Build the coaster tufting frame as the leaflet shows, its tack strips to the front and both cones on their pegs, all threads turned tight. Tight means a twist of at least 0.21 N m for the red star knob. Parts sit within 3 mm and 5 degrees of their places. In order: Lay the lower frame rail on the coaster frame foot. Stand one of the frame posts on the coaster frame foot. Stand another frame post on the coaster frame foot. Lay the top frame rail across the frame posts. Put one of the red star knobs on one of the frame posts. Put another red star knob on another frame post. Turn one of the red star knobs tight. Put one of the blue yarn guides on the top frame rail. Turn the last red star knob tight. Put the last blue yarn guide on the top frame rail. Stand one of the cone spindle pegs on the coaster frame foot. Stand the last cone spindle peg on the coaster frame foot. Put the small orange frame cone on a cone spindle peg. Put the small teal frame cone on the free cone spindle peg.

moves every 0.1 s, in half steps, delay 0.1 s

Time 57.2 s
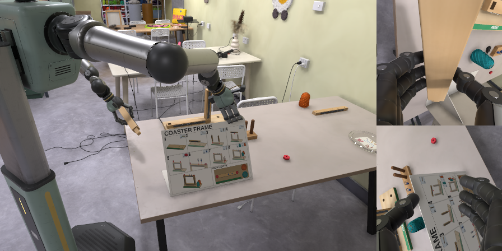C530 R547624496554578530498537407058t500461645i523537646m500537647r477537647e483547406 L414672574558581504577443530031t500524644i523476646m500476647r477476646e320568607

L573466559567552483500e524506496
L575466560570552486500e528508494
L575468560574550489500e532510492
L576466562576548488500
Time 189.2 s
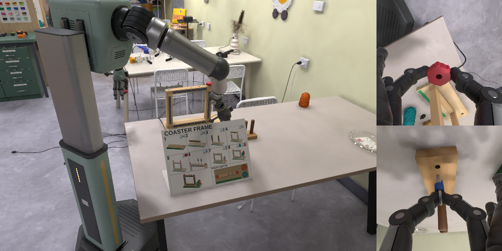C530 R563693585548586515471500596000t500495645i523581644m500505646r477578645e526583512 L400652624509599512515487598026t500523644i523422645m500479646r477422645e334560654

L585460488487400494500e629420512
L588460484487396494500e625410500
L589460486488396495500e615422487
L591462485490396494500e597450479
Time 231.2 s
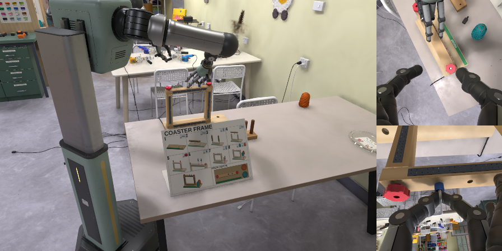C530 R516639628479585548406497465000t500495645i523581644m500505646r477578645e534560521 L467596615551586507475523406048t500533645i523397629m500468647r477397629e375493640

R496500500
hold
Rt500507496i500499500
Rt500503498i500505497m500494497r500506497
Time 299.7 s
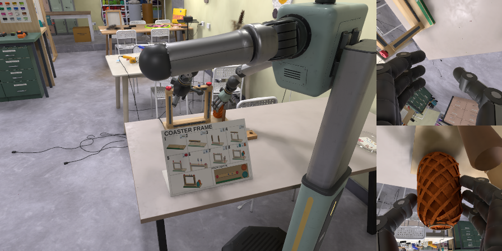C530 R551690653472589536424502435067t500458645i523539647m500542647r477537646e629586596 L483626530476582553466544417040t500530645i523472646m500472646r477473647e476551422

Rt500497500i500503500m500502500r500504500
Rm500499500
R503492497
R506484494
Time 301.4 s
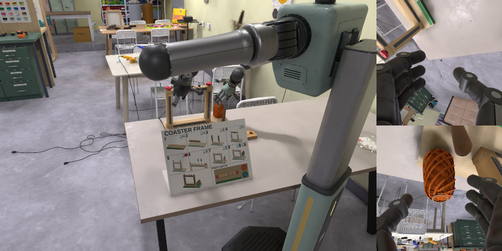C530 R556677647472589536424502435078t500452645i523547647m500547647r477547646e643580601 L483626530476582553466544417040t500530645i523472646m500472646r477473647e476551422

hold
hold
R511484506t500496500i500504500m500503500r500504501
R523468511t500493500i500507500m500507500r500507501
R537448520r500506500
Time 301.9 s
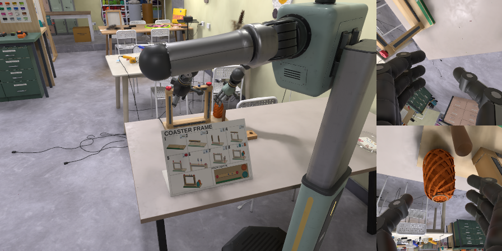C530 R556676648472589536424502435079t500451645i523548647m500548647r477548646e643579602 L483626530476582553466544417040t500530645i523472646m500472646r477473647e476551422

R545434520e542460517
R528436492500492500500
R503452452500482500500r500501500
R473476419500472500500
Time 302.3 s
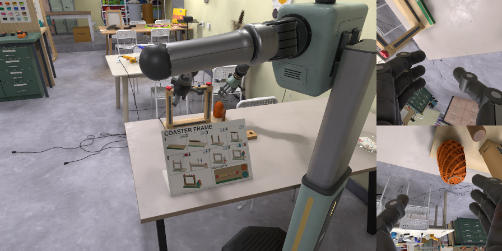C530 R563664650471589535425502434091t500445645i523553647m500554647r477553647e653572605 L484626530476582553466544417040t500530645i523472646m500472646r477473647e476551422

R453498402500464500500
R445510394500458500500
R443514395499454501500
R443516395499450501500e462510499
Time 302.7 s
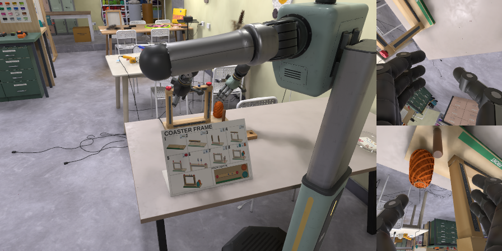C530 R555662630463589527445502417091t500445645i523554647m500554647r477554647e653573605 L483626530476582553466544417040t500530645i523472646m500472646r477473647e476551422

R445514400500450500500
R442514400500450500500
R442518400500450500500
R443520401500452500500
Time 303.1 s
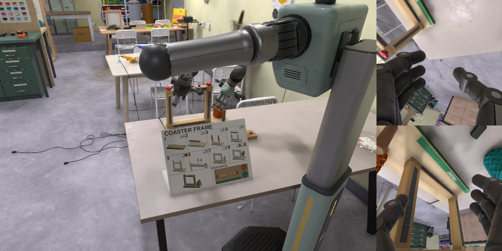C530 R541666607456589511480502402091t500445645i523554647m500554647r477554647e644576604 L484626530476582553466544417040t500530645i523472646m500472646r477473647e476551423

R443520401499454501500
R442526402499460501500
R442532408500464500500
R452534429500474500500
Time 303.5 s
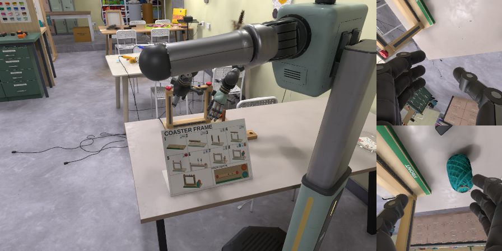C530 R528672585455589495514501401091t500445645i523554647m500554647r477554647e630580600 L483626530476582553466544417040t500530645i523472646m500472646r477473647e476551423

R463534452500482500500e443512475
R483520477
R496504493
hold
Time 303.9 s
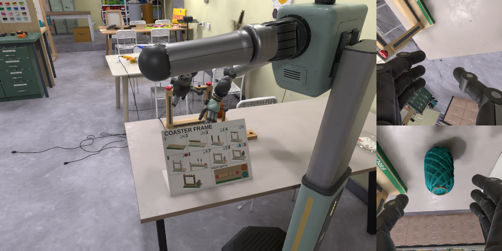C530 R519678574456589488529502404091t500445645i523554647m500554647r477554647e619583595 L483626530476582553466544417040t500530645i523472646m500472646r477473647e476551423

hold
hold
hold
R487534496t500504500i500497500m500498500r500497500
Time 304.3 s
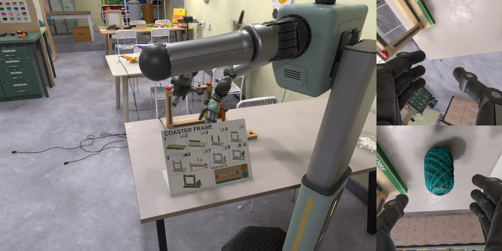C530 R520678574456589489528502404091t500445645i523554647m500554647r477554647e619583595 L483626530476582553466544417040t500530645i523472646m500472646r477473647e476551422

R475566492t500505500i500496500m500496500r500495500
R472568489i500496500
R475556492i500496500m500496500r500496500
R482540493t500500501i500499500m500500499r500499500
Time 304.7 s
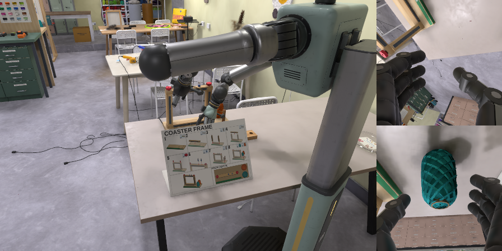C530 R515689573457589488528501404085t500448645i523551647m500551647r477550647e612588588 L483626530476582553466544417040t500530645i523472646m500472646r477473647e476551422

R490526496500500500500t500506500i500497500m500497500r500497500
R497512497t500500499i500499500m500498500r500499500
R500502500t500502500i500498500r500498500
Rt500507500i500495500m500495500r500495500
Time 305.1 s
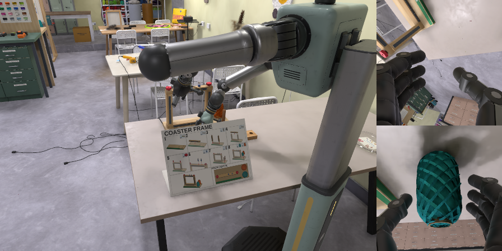C530 R512696572457589488529501404079t500451645i523548647m500549647r477548647e607591583 L483626530476582553466544417040t500530645i523472646m500472646r477473647e476551423

Rt500499500i500500499m500500499r500501500
Ri500501500m500501500r500501500
hold
Rt500498500r500501500
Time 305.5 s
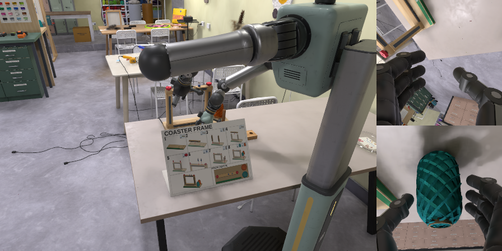C530 R511696572457589488529501404077t500452645i523547646m500547646r477547647e607591582 L483626530476582553466544417040t500530645i523472646m500472646r477473647e476551423

R504498501
hold
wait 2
Rt500504500i500497500m500497500r500497500
Rt500508500i500493500m500493500r500493500
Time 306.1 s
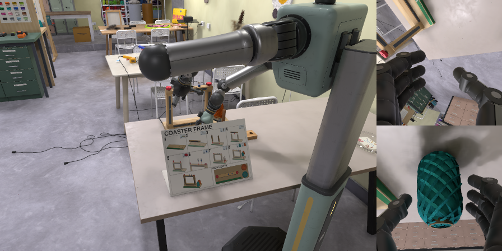C530 R512696572457589488529501404080t500450645i523548647m500548647r477547647e607591583 L483626530476582553466544417040t500530645i523472646m500472646r477473647e476551423

Rt500511500i500490500m500490500r500490500
Rt500510500i500489500m500489500r500489500
Rt500508500i500490500m500490500r500495500
Rt500504500i500495500m500495500r500495500
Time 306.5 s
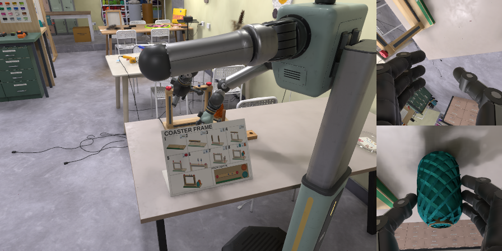C530 R512696572457589488529501404060t500460645i523537647m500538647r477537647e607591583 L483626530476582553466544417040t500530645i523472646m500472646r477473647e476551423

Rt500500499i500499500m500499500r500499500
Rt500506499i500498499m500497499r500497499
Rt500513498i500495499m500493499r500494499
Rt500517497i500493499m500490499r500492499
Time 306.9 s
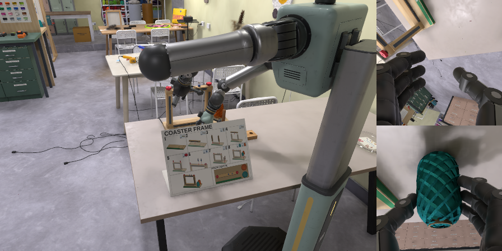C530 R512696572457589488529501404057t500462645i523533646m500537647r477534646e607591583 L483626530476582553466544417040t500530645i523472646m500472646r477473647e476551423

R503490500t500515497
R503478500t500516497i500491499m500486498r500493499
R503462500m500485498
R503448500t500515497m500486498r500494499
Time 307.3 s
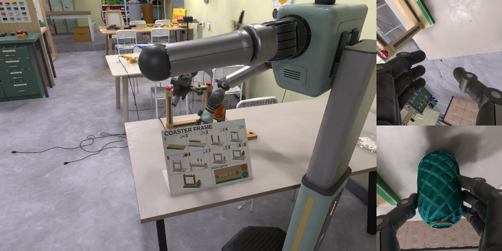C530 R512693572457589488528501404055t500465645i523532646m500537647r477531646e608591584 L483626530476582553466544417040t500530645i523472646m500472646r477473647e476551423

R503452500t500514497i500493499
R503474500m500487498r500495499
Rt500513498m500488498r500496499
Rt500512498i500494499
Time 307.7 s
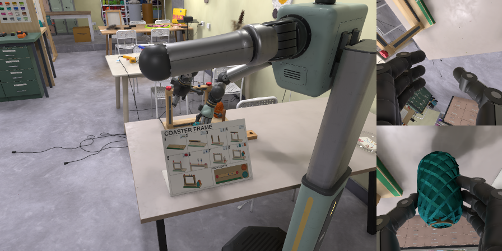C530 R512686572457589488528501404055t500464645i523532646m500537647r477531646e610587588 L483626530476582553466544417040t500530645i523472646m500472646r477473647e476551422

hold
hold
R520462514500504500500
R538428533500510500500
R555420552500516500500
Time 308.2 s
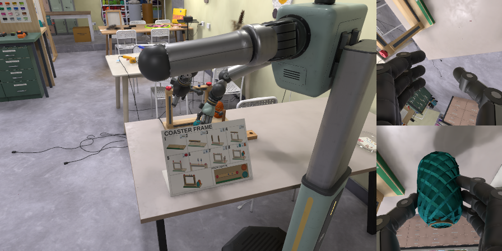C530 R514681574456589489526501404055t500464645i523532646m500537647r477531646e612586590 L483626530476582553466544417040t500530645i523472646m500472646r477473647e476551422

R571430562500520500500e576462548
R581442572499524501500e585466542
R583456575499526501500e588470534
R585470576499526499500
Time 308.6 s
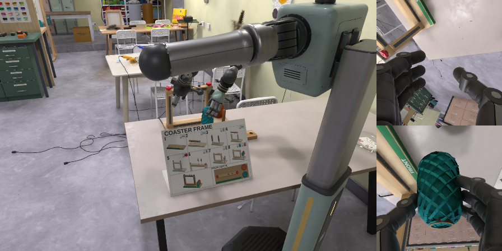C530 R529667588455589496510501401055t500464645i523532646m500537647r477531646e630578601 L483626530476582553466544417040t500530645i523472646m500472646r477473647e476551422

R586474581499528499500
R588482579500530500500
R588488579500530500500
R590488582500530500500
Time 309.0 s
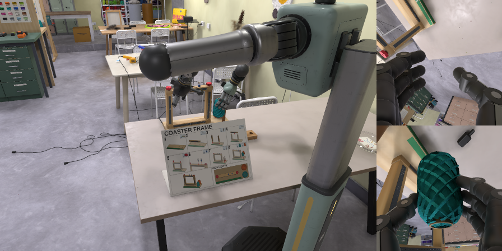C530 R548663606455589506488501401055t500464645i523532646m500537647r477531646e649573605 L483626530476582553466544417040t500530645i523472646m500472646r477473647e476551422

R589488581500528500500
R588490579500526500500
R588488579500526500500e558472496
R586488578501524499500e552468496
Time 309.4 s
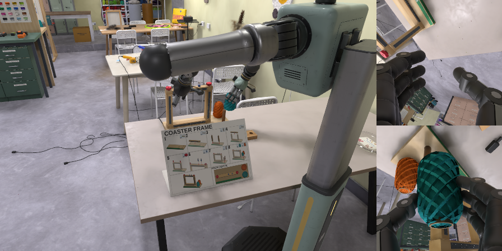C530 R567660624457589515468500405055t500464645i523532646m500537647r477531646e666569604 L484626530476582553466544417040t500530645i523472646m500472646r477473647e476551422

R585488576501520499500
R572490566500516500500
R555492550500510500500
R530494527
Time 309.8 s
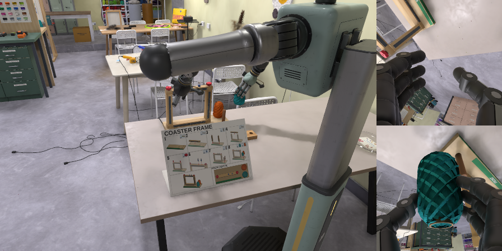C530 R584658640460589521455501411055t500464645i523532646m500537647r477531646e677563603 L484626530476582553466544417040t500530645i523472646m500472646r477473647e476551422

hold
hold
hold
hold
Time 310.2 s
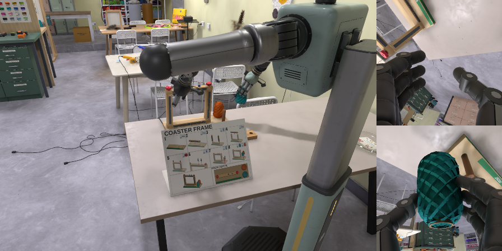C530 R586658642460589521454501411055t500464645i523532646m500537647r477531646e679562602 L484626530476582552466544417040t500530645i523472646m500472646r477473647e476551423

hold
R501498496
hold
hold
R500498497
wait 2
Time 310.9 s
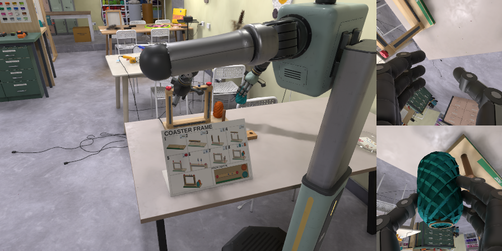C530 R586658642460589521454501411055t500464645i523532646m500537647r477531646e679562602 L484626530476582552466544417040t500530645i523472646m500472646r477473647e476551423

R467500484
R432502472
R412504466
R414508467
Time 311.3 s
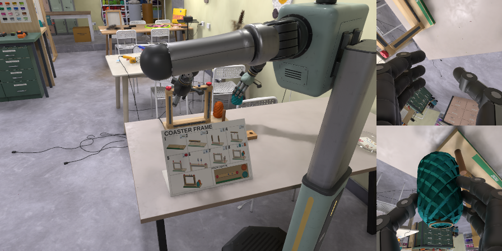C530 R576659638460589521454501411055t500464645i523532646m500537647r477531646e673564604 L484626530476582552466544417040t500530645i523472646m500472646r477473647e476551423

R425510470499500499500
R442510476
R462510482
R476514487
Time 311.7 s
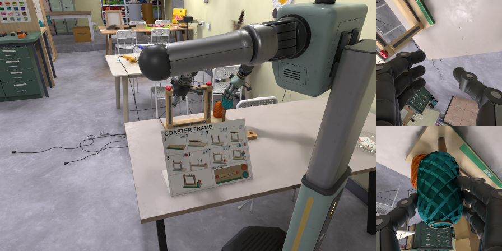C530 R561662633461590520454500411055t500464645i523532646m500537647r477531646e660570605 L483626530476582552466544417040t500530645i523472646m500472646r477473647e476551423

R487514493
R496514496
R501516499
R501520499e490504499
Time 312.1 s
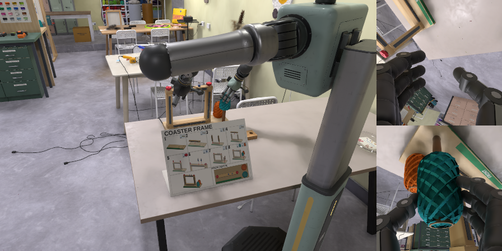C530 R558665632461590521454500411055t500464645i523532646m500537647r477531646e656572605 L483626530476582553466544417040t500530645i523472646m500472646r477473647e476551422

R501530499
R501540499
R503552497
R501556499
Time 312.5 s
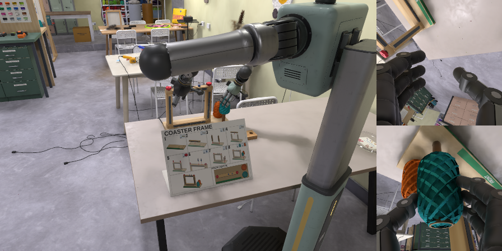C530 R558673632461590520454500411055t500464645i523532646m500537647r477531646e654575604 L483626530476582553466544417040t500530645i523472646m500472646r477473647e476551422

R501556499
R503552497
R503542497
R503530497
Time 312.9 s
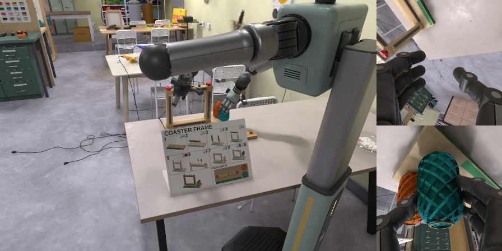C530 R558685632461590520454500411055t500464645i523532646m500537647r477531646e650581601 L483626530476582552466544417040t500530645i523472646m500472646r477473647e476551422

R501520499
R501514499
R501506499
R501500499
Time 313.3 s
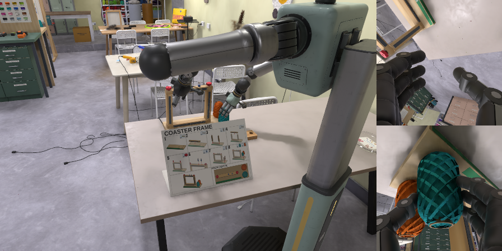C530 R558690632461590520454500411055t500464645i523532646m500537647r477531646e648583600 L483626530476582553466544417040t500530645i523472646m500472646r477473647e476551422

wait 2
R501498499
R503496500
R501494501
R500496503
R501500501
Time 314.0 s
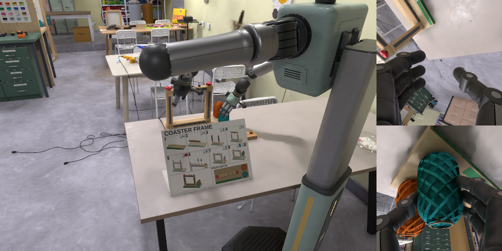C530 R558690632461590521454501411055t500464645i523532646m500537647r477531646e648583600 L483626530476582553466544417040t500530645i523472646m500472646r477473647e476551422

R503502500
R501502499
hold
hold
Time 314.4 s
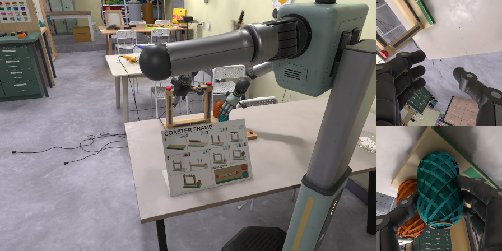C530 R558690632461590521454501411055t500464645i523532646m500537647r477531646e648584600 L484626530476582553466544417040t500530645i523472646m500472646r477473647e476551422

hold
Rt500506499i500497499m500494499r500498500 Lt500503499i500497500m500497500r500496500
Rt500500501i500500501m500500501r500500501 Lt500506499i500493500m500494500r500493500
Rt500499500i500501500m500501500r500501500 Lt500510499i500490500m500490500r500490500
Ri500501500 Lt500511500i500489500m500489500r500489500
Rt500499500i500501500m500501500r500501500 Lt500510500i500490500m500490500r500490500
Ri500502500m500501500r500502500 Li500494500
